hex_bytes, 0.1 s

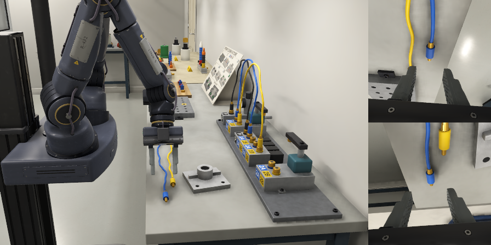R -54 440 855, 5 87 -50, 100 0 10, 50. L -115 443 1392, -5 86 50, -99 0 -10, 39. Base. Camera 1364, 0 33 94, 100 0 0

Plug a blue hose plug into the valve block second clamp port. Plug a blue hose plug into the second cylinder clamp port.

81280B8AA800800800BC98327FF8977F77FE7F5BD6800800800
